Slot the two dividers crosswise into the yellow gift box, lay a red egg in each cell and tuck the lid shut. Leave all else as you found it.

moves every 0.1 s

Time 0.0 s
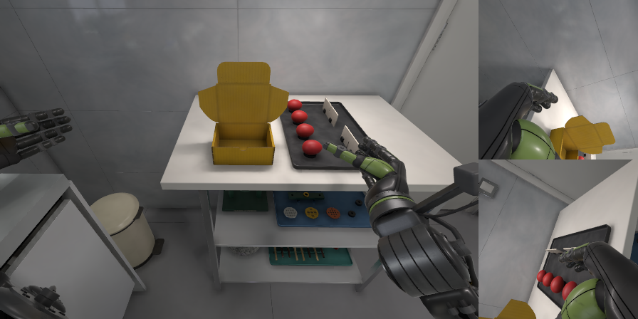C539 R554560337457494590587525543096t515488623i521606624m504606625r487607622l472604602e601605251 L418544334591488539534470411096t515512623i521394624m504394625r487393622l472396602e406614281 E523540

R501500500 L501499500
R501498500 L501497500
R501493500e500494500 L501493500e500494500
R501487500e500487500 L501487500e501488500
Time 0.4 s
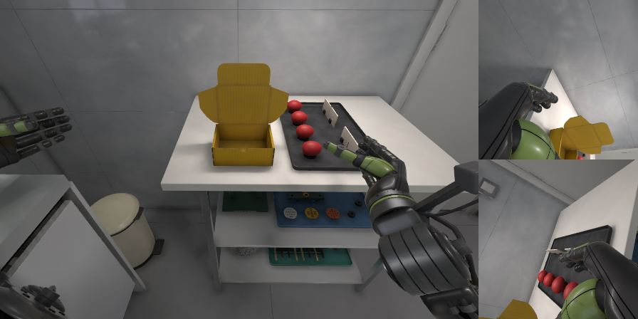C539 R554560337457494590587525543096t515488623i521606624m504606625r487607622l472604602e601605251 L418543334591488539534470411096t515512623i521394624m504394625r487393622l472396602e405614281 E523540

R501482499e500482500 L501482500e501482500
R501478499e499480501 L501477500e498479500
R501473500e499477504 L501472499e495475502
R501476500e499478503 L501475499e498477501
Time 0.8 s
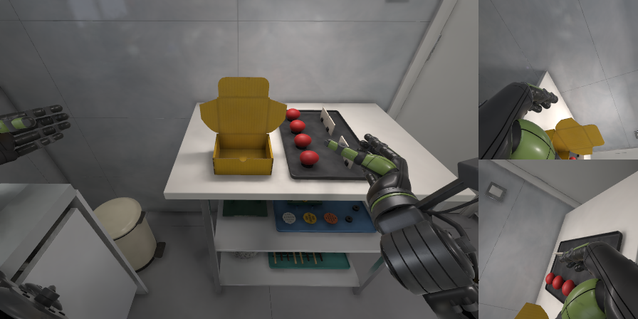C539 R554559337457494590587525544096t515488623i521606624m504606625r487607622l472604602e600605252 L418542334591488539534470411096t515512623i521394624m504394625r487393622l472396602e404613282 E523540

R501480500e500480500 L501479500e501480500
R501480500e500480499 L501480500e501481499
R501479500e500479500 L501479500e501480500
R501479499e500479500 L501479499e501480500
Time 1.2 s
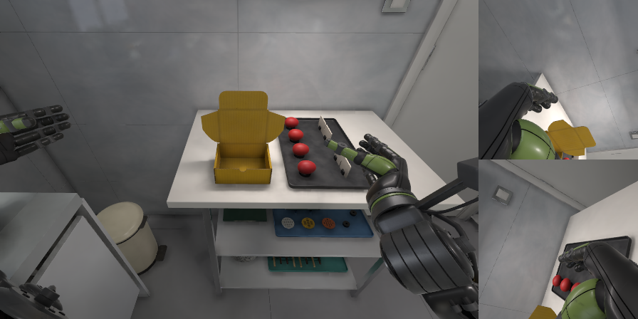C539 R554559337457494590587525543096t515488623i521606624m504606625r487607622l472604602e600606252 L418542334591488539534470411096t515512623i521394624m504394625r487393622l472396602e405614282 E523540

R501479499e500480500 L501479499e500480500
R501479500e500480500 L501478500e499480500
R501479500e500480500 L501478500e500480500
R501479499e500480500 L501478499e500479500
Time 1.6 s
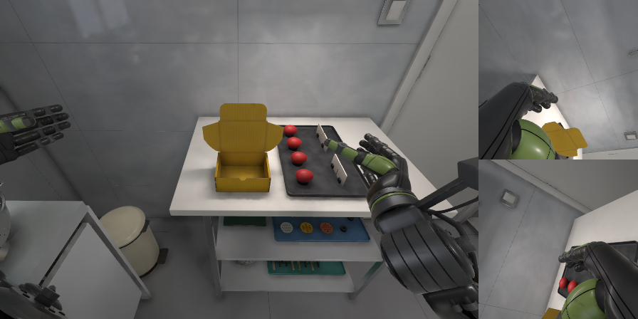C539 R554559337457494590587525543096t515488623i521606624m504606625r487607622l472604602e600606252 L418542334591488539534470411096t515512623i521394624m504394625r487393622l472396602e404614282 E523540

R501480499e500480500 L501480499e501480500
R501480499e500481500 L501480499e501481500
R501480500e499481500 L501480499e501481500
R501480500e500480500 L501479499e500480499
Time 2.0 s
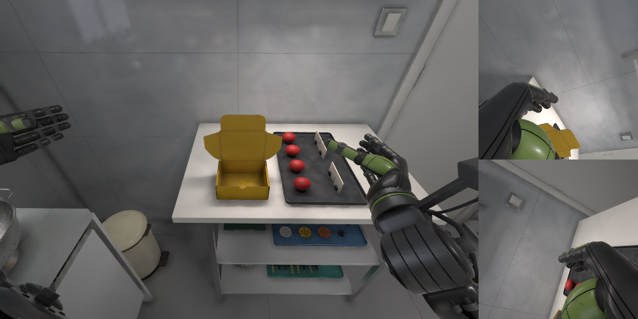C539 R554559337457494590587525543096t515488623i521606624m504606625r487607622l472604602e600606252 L418542334591488539534470411096t515512623i521394624m504394625r487393622l472396602e405614282 E523540

R501482499e500481498 L501481500e502482499
R501487499e500484496 L501486500e505486498
R501493499e500491497 L501493499e504493498
hold
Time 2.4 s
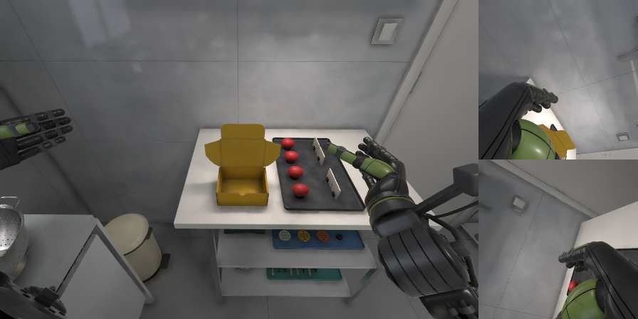C539 R555561337457494590587525543096t515488623i521606624m504606625r487607622l472604602e600605250 L418544334591488539534470411096t515512623i521394624m504394625r487393622l472396602e406614281 E523540

hold
hold
hold
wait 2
Ri501500500r500489501l500498501
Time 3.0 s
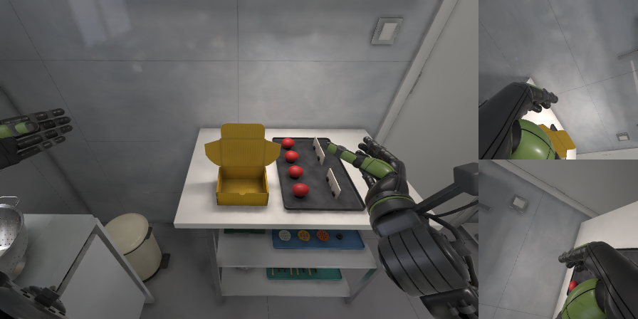C539 R554560337457494590587525543096t515488623i521606624m504606625r487607622l472604602e601605250 L418544334591488539534470411096t515512623i521394624m504394625r487393622l472396602e406614281 E523540

Ri502500500m501500500r500458494l502476507
Ri502500500m502500500r502437467l506446496
Rm502500500r503451448l507440468
Rl505464455
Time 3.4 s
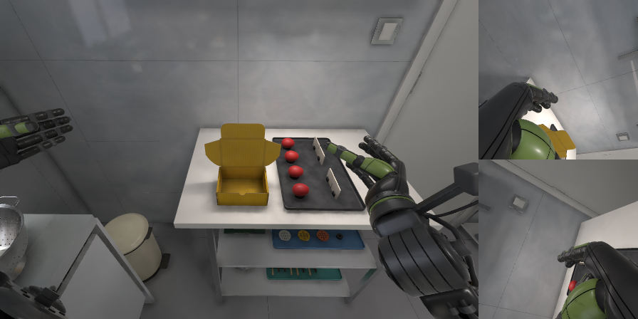C539 R554560337457494590587525543096t515488623i523605624m506606625r489542589l477548596e601605250 L418544334591488539534470411096t515512623i521394624m504394625r487393622l472396602e406614281 E523540

Rl501490466
Rl500501485
Rt500501500i500499500m500499500r500501495
R503501497500498497500t500512501i500485501m500488500l500501497
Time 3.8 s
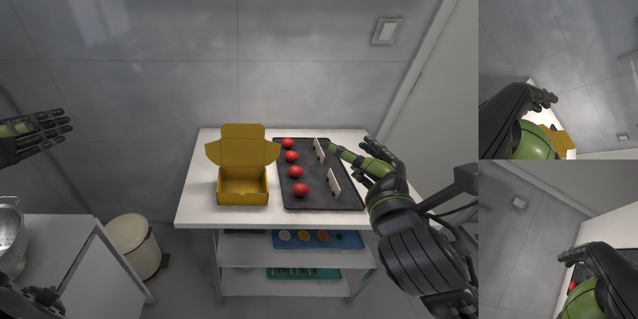C539 R554560337457494590587525543096t515488623i523605624m506606625r490539570l479538562e601605250 L418544334591488539534470411096t515512623i521394624m504394625r487393622l472396602e406614281 E523540

R508503495499495493500
R512505494499493489500t500514501i501488500m500488500
R514506493498491486500t500512500i501489500m500488500
R515507492498490485500t500513500i500488500m500488500
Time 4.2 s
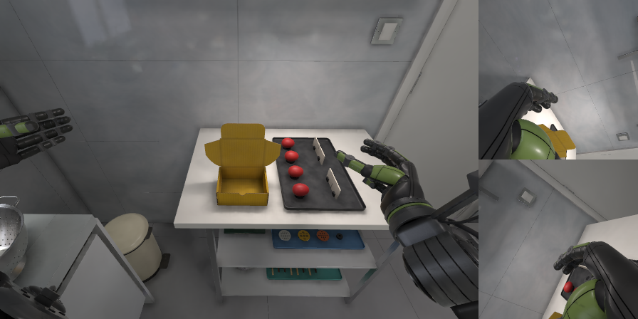C539 R557563335449501586585515550073t515503625i524589625m506592625r490540566l478539559e610601241 L418544334591488539534470411096t515512623i521394624m504394625r487393622l472396602e406614281 E523540

R514507492498490484500t500513500i500488500m500488500e530475469
R514507492498490484500t500511500i500488500m500488500e527473470
R514507493499490485500t500510500i500488500m500488500e523473471
R514508493499490485500t500509500i500495500m500488500e520472472
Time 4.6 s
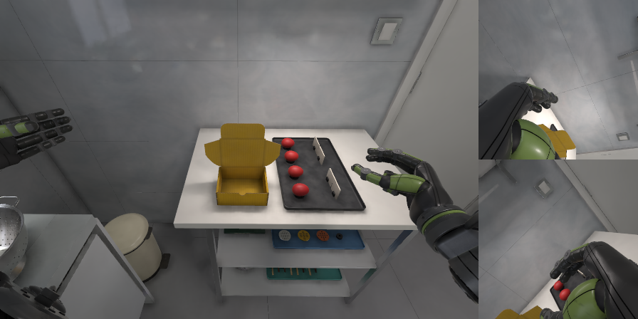C539 R563567331438519576576495564038t515519625i524571626m506574625r490540566l478539559e622590228 L418544334591488539534470411096t515512623i521394624m504394625r487393622l472396602e406614281 E523540

R514507493498490485500t500508500i500495500m500495500
R513508493498490485500t500503500m500496500
R513508493498490485500t500500499i500499500m500499500
R513508493498490485500t500507498i499496499m500494498r500500499l501500499
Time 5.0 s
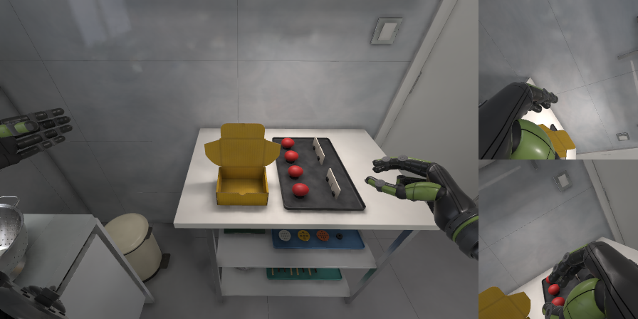C539 R569572328433536565562480576026t515526624i524566626m506567626r490540566l478539559e628577218 L418543334591488539534470411096t515512623i521394624m504394625r487393622l472396602e405614281 E523540

R513508493499490484500t500501500i500499500m500499500r499500500l501500500
R513508493499490484500t501507499i499496499m500497499r500500499l500500499
R513508493499490485500t501513497i499493498m500494498r500500497l500500497
R512508493498490485500t500499500i500502500m500501500r500500501l500500501
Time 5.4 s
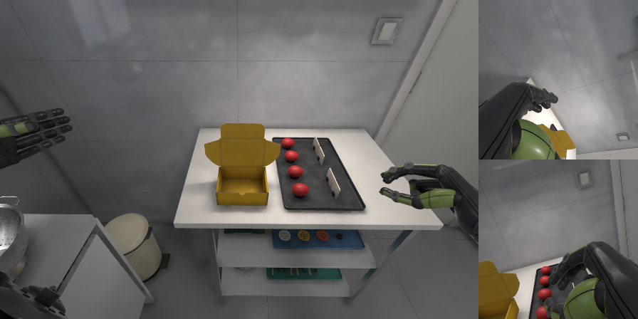C539 R574576325435553554544469584012t516534623i523561624m506562624r490540565l479539558e630567211 L418543334591488539534470411096t515512623i521394624m504394625r487393622l472396602e405614281 E523540

R512508492498490484500t499494502
R512508492499490484500r500500502l500500502
R511509492499490485500m500502501
R511509492499490485500
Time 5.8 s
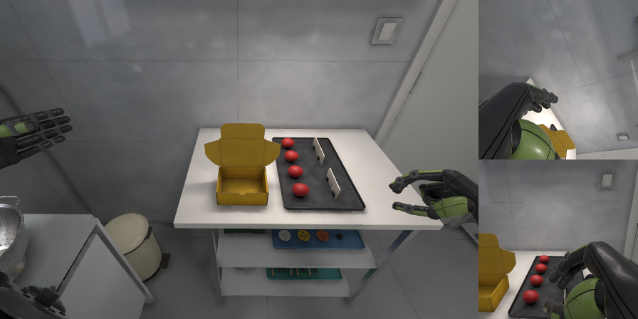C539 R580581321442569543523463590022t515528625i523566625m506565625r490540566l478539560e631560208 L418543334591488539534470411096t515512623i521394624m504394625r487393622l472396602e405614281 E523540

R511509492499490484500
R511509492499489484500
R511510492499489485500
R511509492499490485500
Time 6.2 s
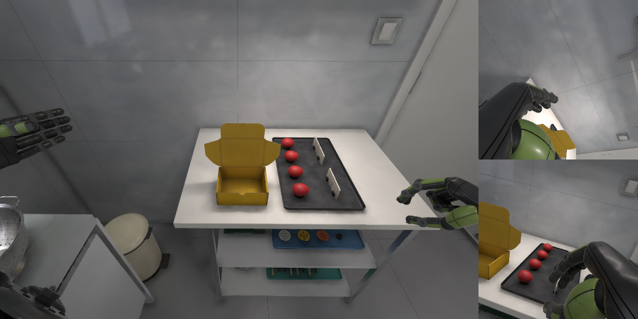C539 R585586317453582534500462592023t515528625i523566625m506566625r490540566l478539560e631558207 L418543334591488539534470411096t515512623i521394624m504394625r487393622l472396602e405614281 E523540

R511509491499490484500
R511509491500490484500
R511510491500490485500
R511511491499490485500
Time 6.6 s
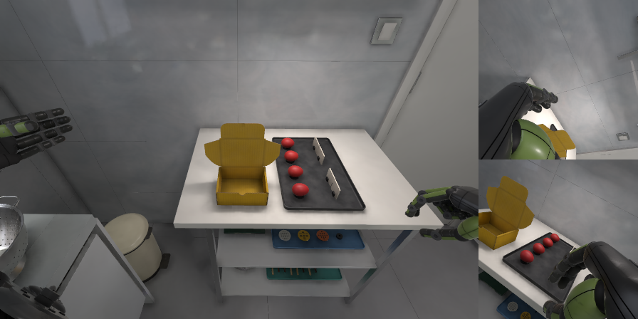C539 R591590313469591527477465591023t515528625i523566625m506566625r490540566l478539560e631558206 L418543334591488539534470411096t515512623i521394624m504394625r487393622l472396602e405614281 E523540

R511511491499490485500
R511510490500490484500
R511510489500490484500
R511510489500490485500
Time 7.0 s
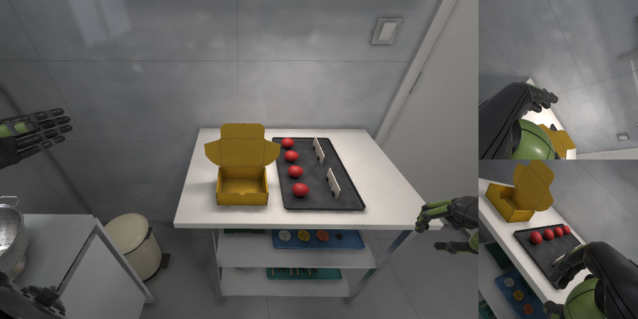C539 R595595309486596523459473587023t515528625i523566625m506566625r490540566l478539560e631558205 L418543334591488539534470411096t515512623i521394624m504394625r487393622l472396602e405614281 E523540

R511511490499490485500
R509510491499491487500
R507507493500493490500
R504504495500496494500
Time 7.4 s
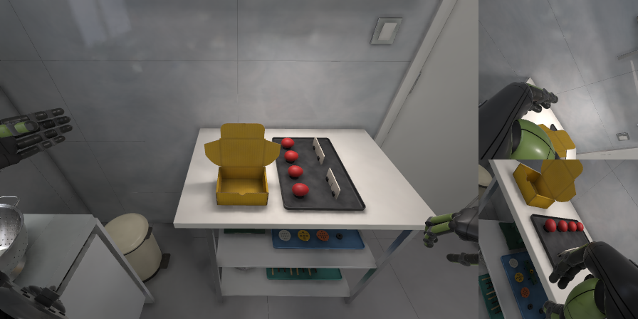C539 R601600305504597522441484579023t515528625i523566625m506566625r490540566l478539560e631558203 L418543334591488539534470411096t515512623i521394624m504394625r487393622l472396602e405614281 E523540

hold
hold
hold
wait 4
B501500501
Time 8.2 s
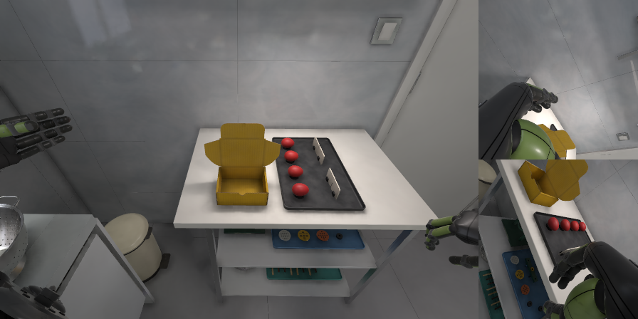C539 R601600304505597522440486579023t515528625i523566625m506566625r490540566l478539560e631558203 L418543334591488539534470411096t515512623i521394624m504394625r487393622l472396602e405614281 E523540

B506497509
R501499500 B514492523
B524488538
B532484550
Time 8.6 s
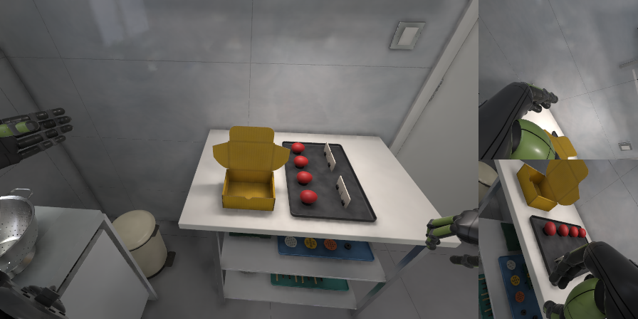C539 R602600305506597522440486579023t515528625i523566625m506566625r490540566l478539560e630558201 L418543335591488539534470411096t515512623i521394624m504394625r487393622l472396602e406614283 E523540

B539482560
B543480567
B545479570
B544479569
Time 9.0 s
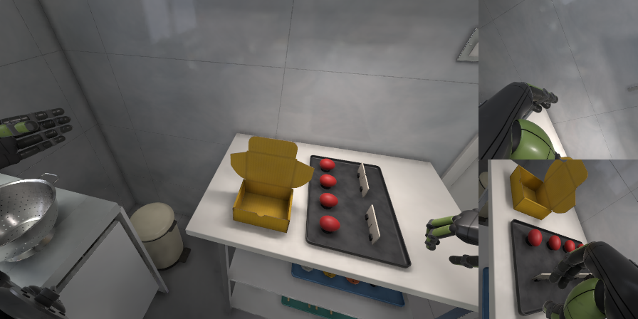C539 R601600304505597522440486579023t515528625i523566625m506566625r490540566l478539560e627558198 L418543334591489539534470411096t515512623i521394624m504394625r487393622l472396602e404614282 E523540

B542481565
B537483558
B530486548
R497498499 B522489535
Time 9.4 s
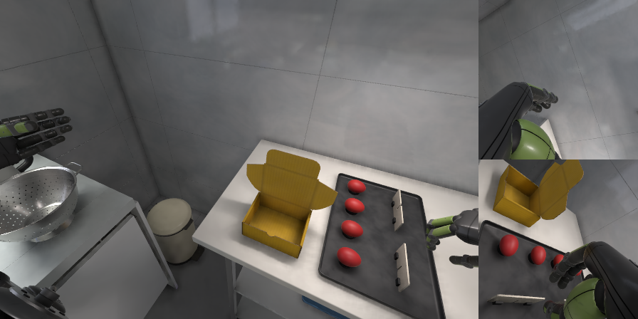C539 R601601304505598521440486579023t515528625i523566625m506566625r490540566l478539560e628558200 L418543334591489539535470411096t515512623i521394624m504394625r487393622l472396602e404614281 E523540

B513493520
hold
hold
hold
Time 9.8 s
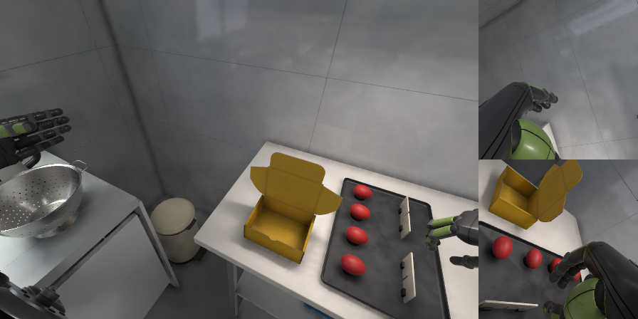C539 R601600304505597522440486579023t515528625i523566625m506566625r490540566l478539560e631557203 L418543334591488539534470411096t515512623i521394624m504394625r487393622l472396602e405614281 E523540

hold
hold
hold
hold
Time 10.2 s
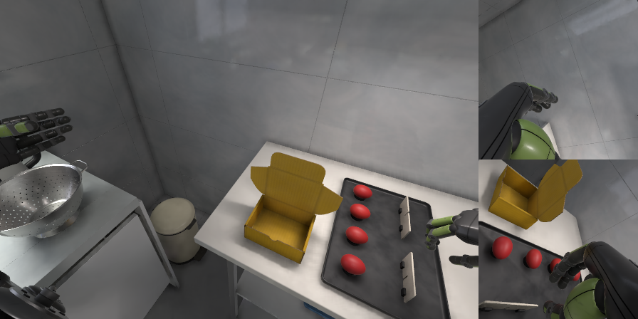C539 R601600304505597522440486579023t515528625i523566625m506566625r490540566l478539560e630558203 L418543334591489539534470411096t515512623i521394624m504394625r487393622l472396602e405614281 E523540

hold
E499500
E486503
E459508
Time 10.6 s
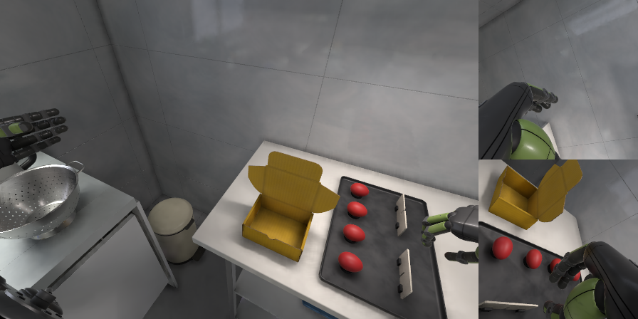C539 R600600306505597522439486578023t515528625i523566625m506566625r490540566l478539560e631558205 L417543333591488540536470412096t515512623i521394624m504394625r487393622l472396602e405614280 E522540

E426513
E400518
E391520
E402518
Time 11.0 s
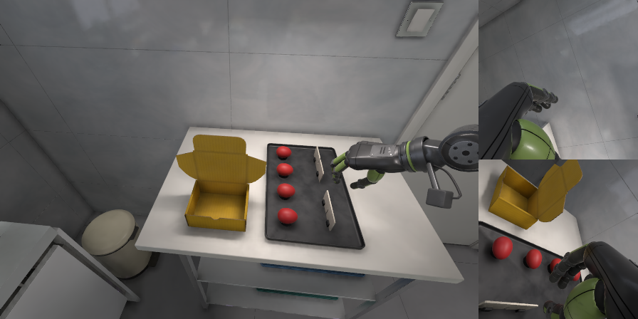C544 R560599342495597522412486545023t515528625i523566625m506566625r490540566l478539560e630556263 L382542290566488575569470435096t515512623i521394624m504394625r487393622l472396602e393612237 E497544

E431512
hold
hold
hold
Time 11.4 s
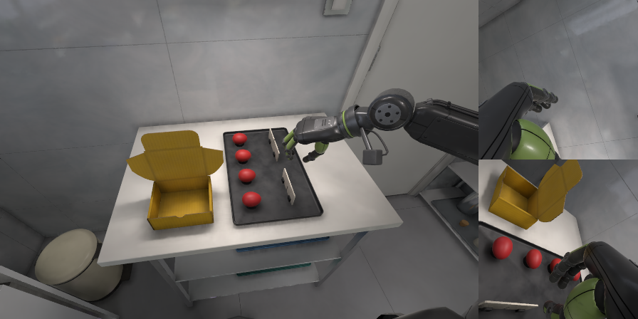C546 R540598351492597521405486529023t515528625i523566625m506566625r490540566l478539560e622556286 L373541269551488585580470448096t515512623i521394624m504394625r487393622l472396602e394612218 E487546

hold
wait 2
R500501501500499500500
R498507505501495498500
R495513510502490495500
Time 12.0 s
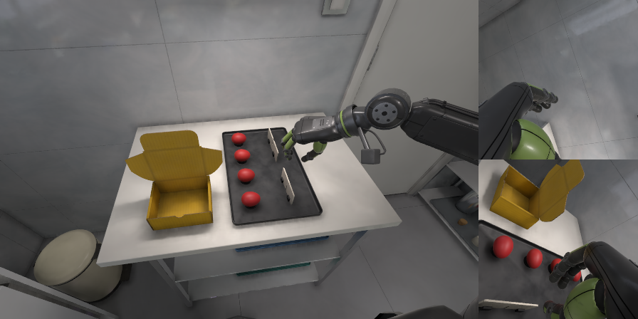C546 R539600352492597521404487525023t515528625i523566625m506566625r490540566l478539560e621556288 L373541268551488585580470448096t515512623i521394624m504394625r487393622l472396602e394612218 E487546

R494518512502486494500
R495520512502484494500
R497522512503483494500
R498524510504484494500
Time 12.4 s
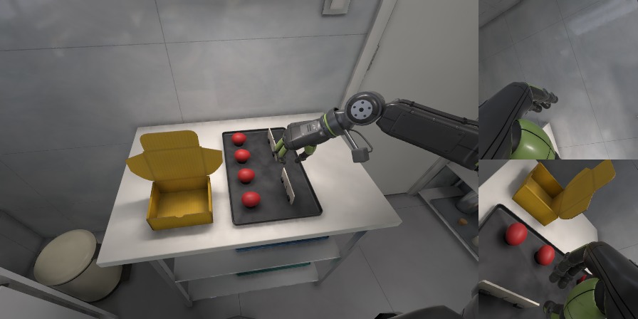C546 R537609358496597523400495502023t515528625i523566625m506566625r490540566l478539560e616560296 L373541268551488585580470448096t515512623i521394624m504394625r487393622l472396602e394612218 E487546

R499525507503488496500
R500524504502493497500
R500515502
hold
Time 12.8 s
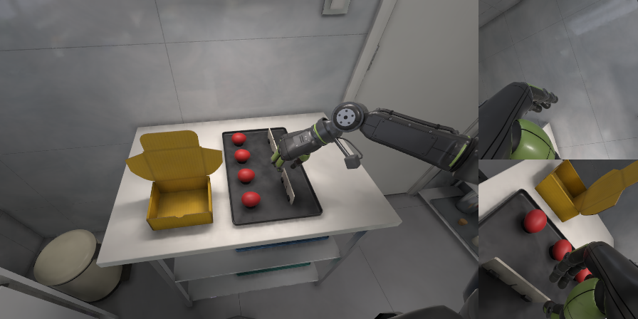C546 R537619360498597526401500489023t515528625i523566625m506566625r490540566l478539560e612564300 L373541268551489585580470448096t515512623i521394624m504394625r487393622l472396602e394612218 E487546

hold
hold
hold
R500508498500499500500
R499517497500498501500
